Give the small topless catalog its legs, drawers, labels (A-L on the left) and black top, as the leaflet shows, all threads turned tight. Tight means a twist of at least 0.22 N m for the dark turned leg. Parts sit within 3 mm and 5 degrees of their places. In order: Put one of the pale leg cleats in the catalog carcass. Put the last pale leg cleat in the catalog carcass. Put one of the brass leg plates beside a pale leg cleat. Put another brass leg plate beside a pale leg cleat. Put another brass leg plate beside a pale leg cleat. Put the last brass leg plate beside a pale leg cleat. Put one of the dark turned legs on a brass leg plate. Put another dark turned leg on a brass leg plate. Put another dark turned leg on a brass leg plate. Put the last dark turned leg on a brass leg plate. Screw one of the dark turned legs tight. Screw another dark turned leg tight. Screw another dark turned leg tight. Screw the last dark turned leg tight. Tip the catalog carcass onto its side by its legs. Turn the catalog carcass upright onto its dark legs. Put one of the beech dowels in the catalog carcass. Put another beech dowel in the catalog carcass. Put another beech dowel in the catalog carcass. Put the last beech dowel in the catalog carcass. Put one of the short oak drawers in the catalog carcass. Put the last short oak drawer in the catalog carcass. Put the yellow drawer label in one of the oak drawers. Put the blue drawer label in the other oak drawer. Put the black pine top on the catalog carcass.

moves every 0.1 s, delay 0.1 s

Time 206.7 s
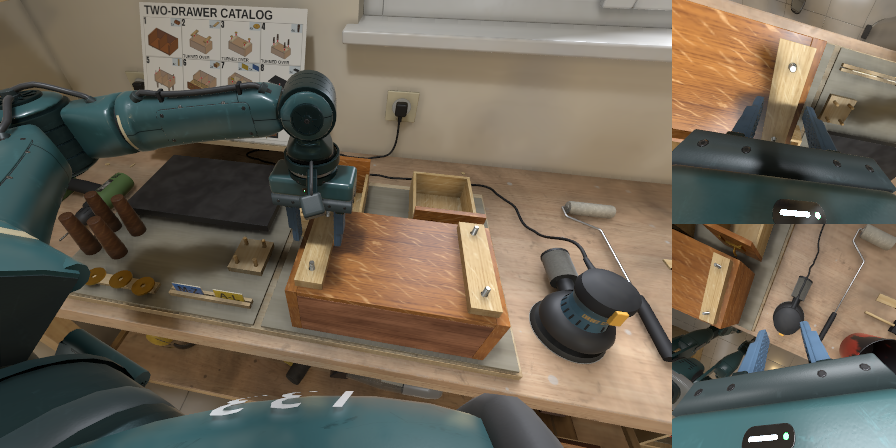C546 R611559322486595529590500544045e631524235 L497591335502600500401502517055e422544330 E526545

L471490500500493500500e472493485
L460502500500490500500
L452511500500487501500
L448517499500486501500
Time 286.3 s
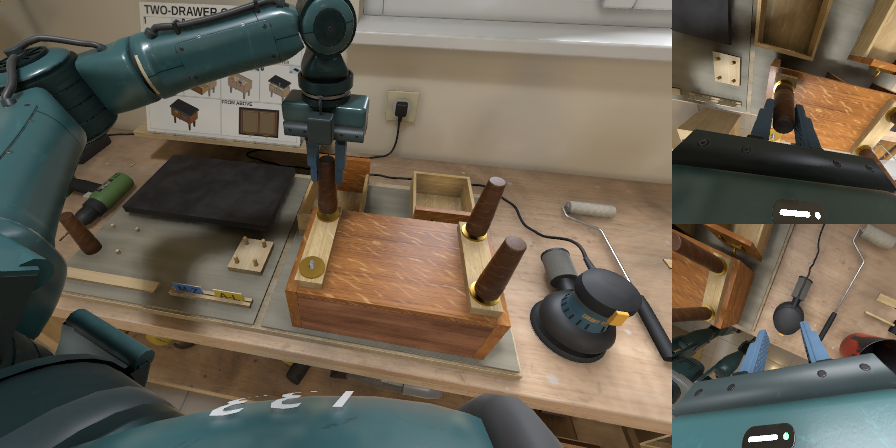C546 R611559322486595529590500544045e631523234 L501576353500600500598500482028e430535334 E526545

L500504500
hold
hold
L500502501500500500517
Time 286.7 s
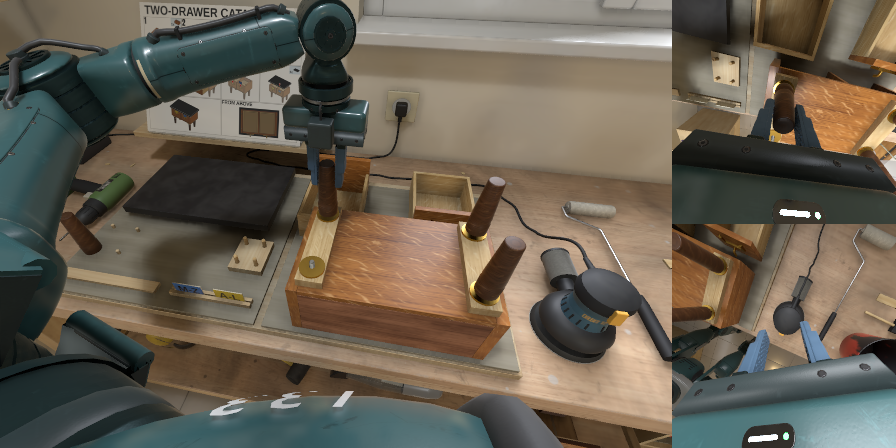C545 R611558322486595529590500544045e631523235 L501578353500600500598500482028e430536334 E526545

hold
hold
hold
L500498499
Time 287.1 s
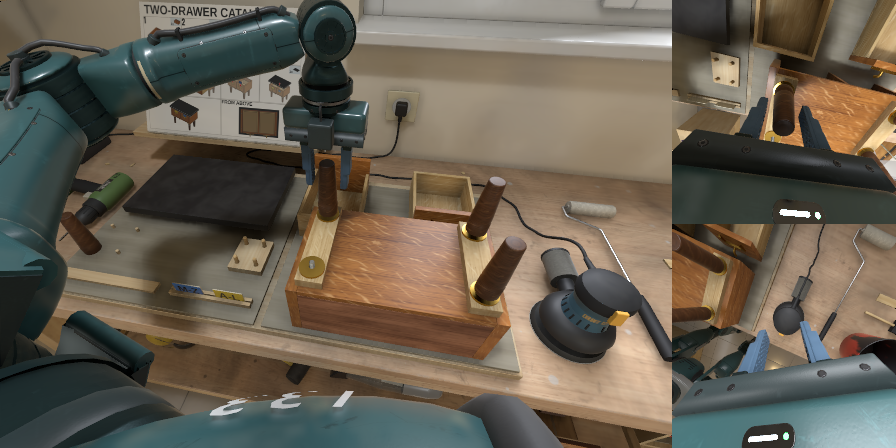C546 R611559322486595529590500544045e631523234 L501578353500600500598500482045e430536333 E526545

L500491500
L500481500
L500469500
L497463500e502480499
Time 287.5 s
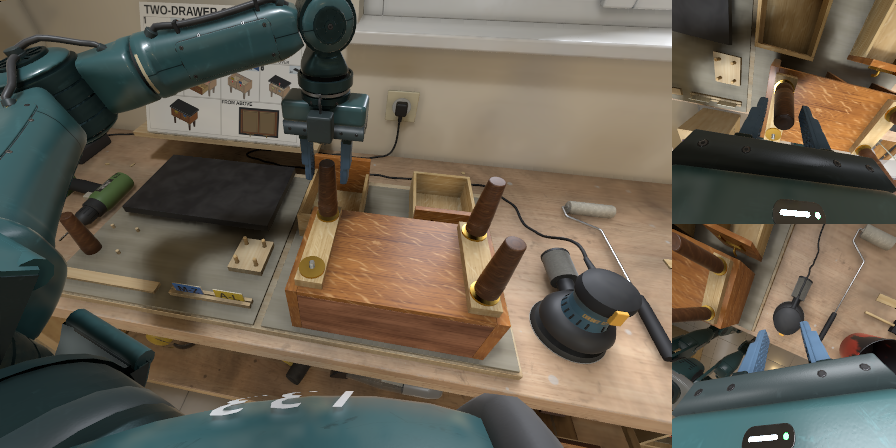C546 R611559322486595529590500544045e631523234 L501574353501600500598499482045e430535333 E526545

L490467501e494475495
L481477501500499500500e485481492
L469491502500498500500e475494489
L459502502500498500500e468504486
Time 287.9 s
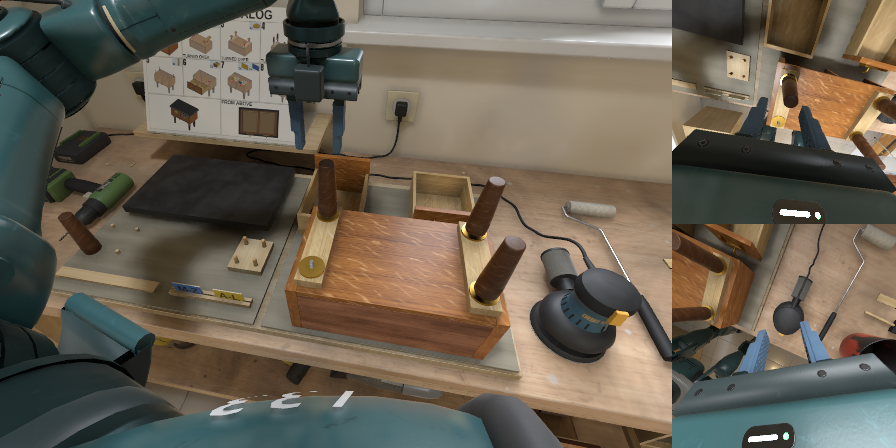C546 R610559322486595529590500544045e631523235 L497561353500600500598500482045e427526332 E526545

L452511503500497500500e461510481
L448516503500497500500e459512477
L446518503499497501500e460512474
L447518503500497501500
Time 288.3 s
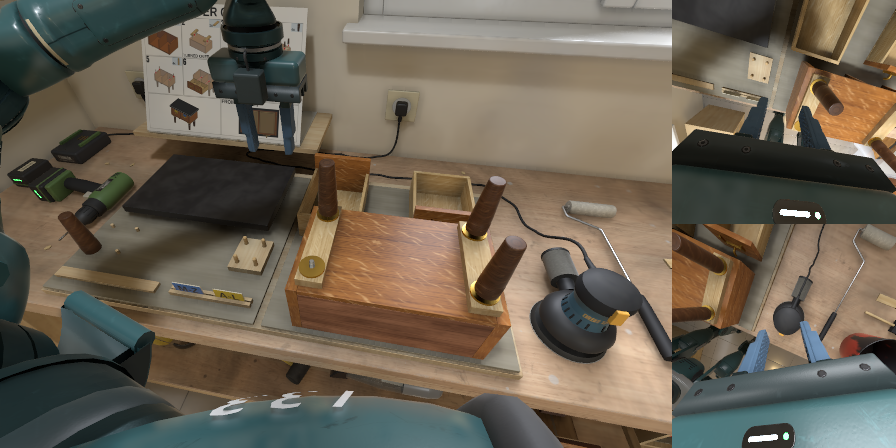C546 R611558322486595529590500544045e631523234 L478564354501600500599500486045e411529324 E526545

L447518503500497500500
L447518503500497500500
L447518503500497500500
L447518503500497501500
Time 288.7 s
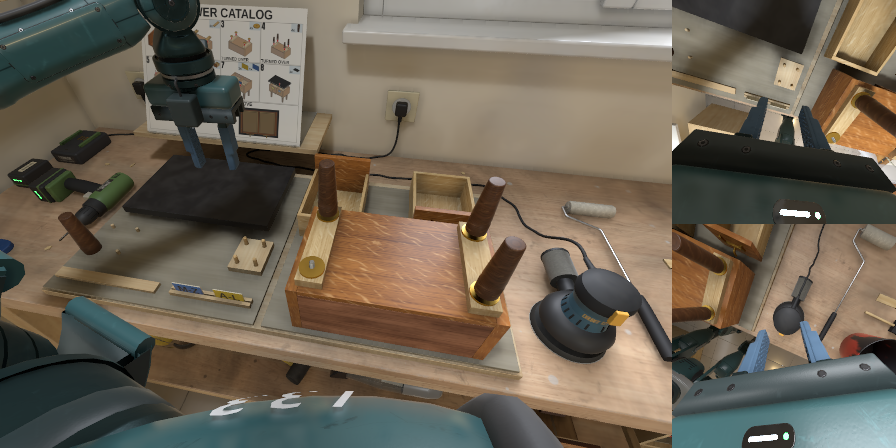C546 R611559322486595529590500544045e631523234 L455572355500600500600500491045e397535311 E526545

L447517503500496500500
L447517503500496500500
L447518503500497500500
L447518504500497501500
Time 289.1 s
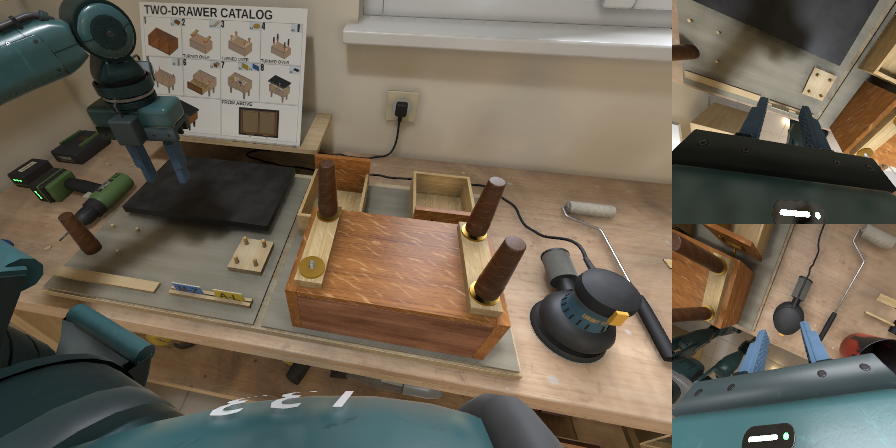C546 R611559322486595529590500544045e631523234 L432579357500600500600500496045e387537297 E526545

L447518504500497501500
L447518503500497500500
L446518503501497500500
L447518503501497500500e495502488
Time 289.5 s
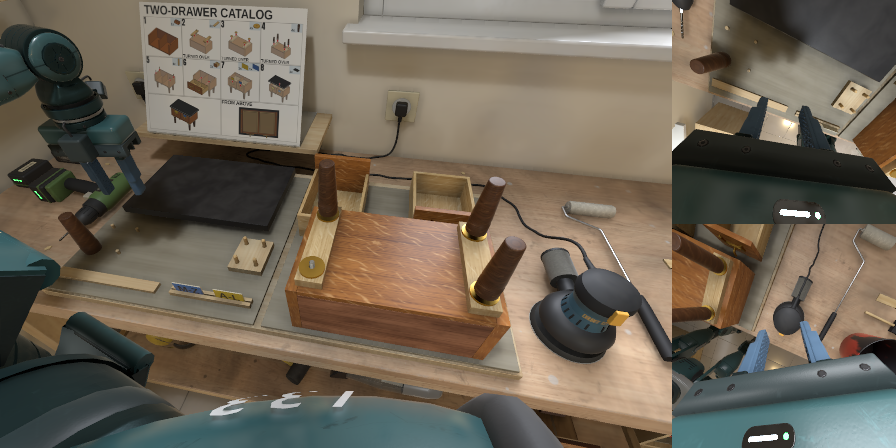C546 R611559322486595529590500544045e631523234 L409587358500600500600500500045e383538288 E526545

L447518503500496501500e496503492
L448517503500496501500e498502497
L453515503500497500500e499500500
L461513502500498500500e500500502
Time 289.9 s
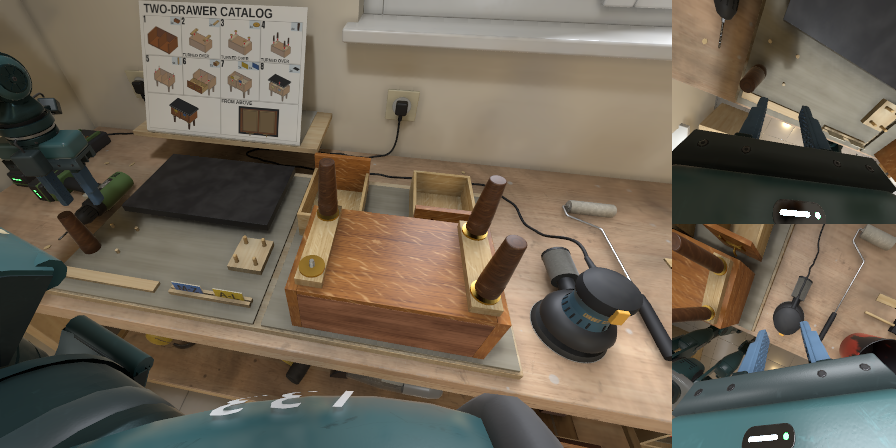C546 R611558322486595529590500544045e631523234 L386594359500600500600500505045e382538284 E526545

L476508502
L489504501
L496502501
hold
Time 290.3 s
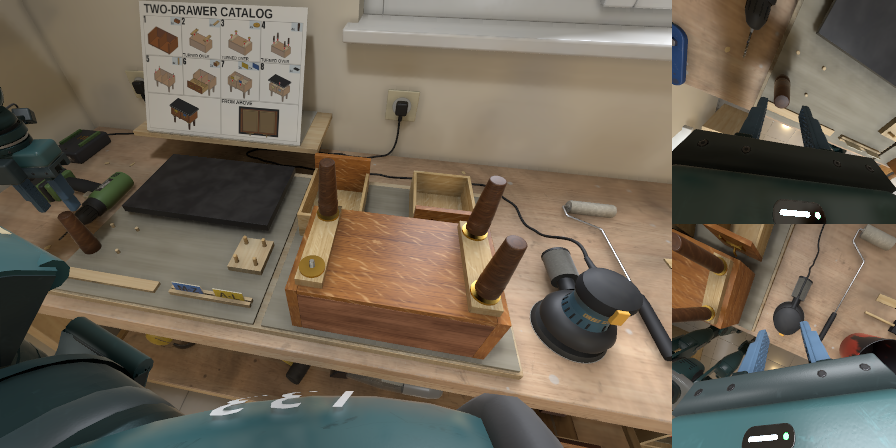C546 R611558322486595529590500544045e631523234 L375598360500600500600500507045e382538285 E526545

hold
L500500500
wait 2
L500509500500499500500
L500519500
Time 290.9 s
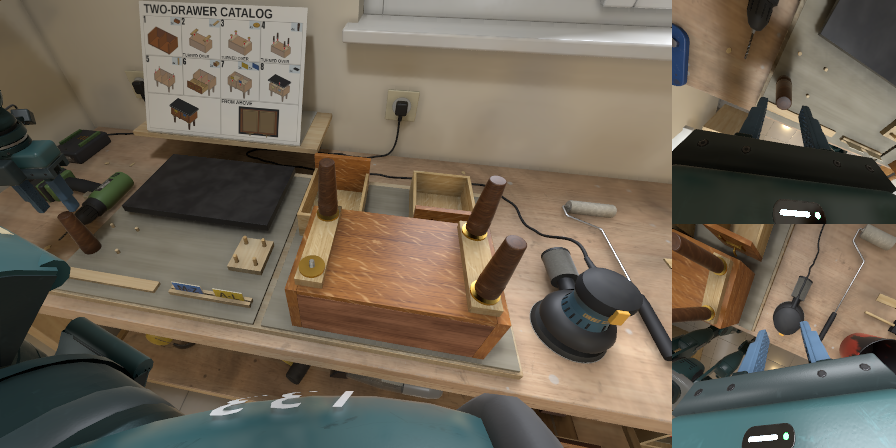C546 R611558322486595529590500544045e631523235 L374598360499600500600500507045e382538285 E526545

L500525500
L499526500
L500521500
L500514500
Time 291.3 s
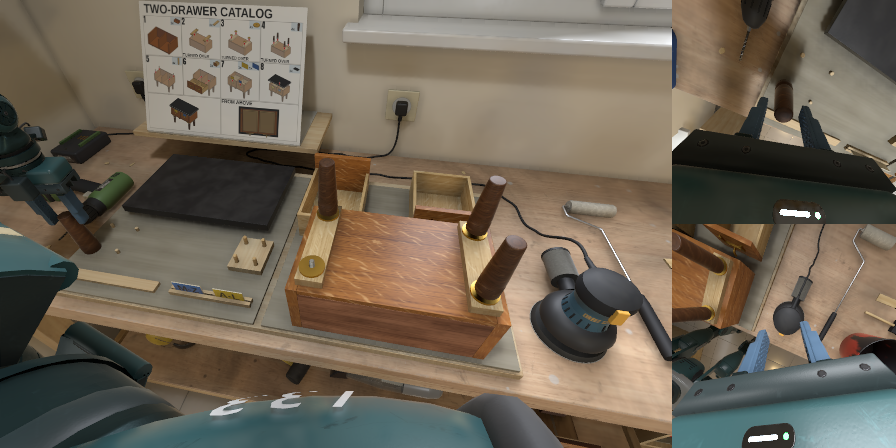C546 R611558322486595529590500544045e631523235 L374607360500600500600500508045e382538286 E526545

L500507500
L500502500
hold
L500499500501500500460
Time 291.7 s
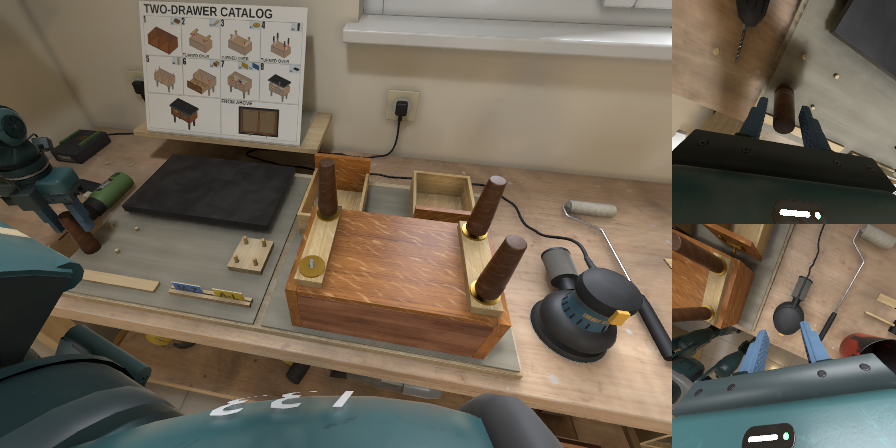C546 R611558322486595529590500544045e631523235 L374612360500600500600500508045e383538287 E526545

L500500500501500500460
L500500500500500500462
hold
hold
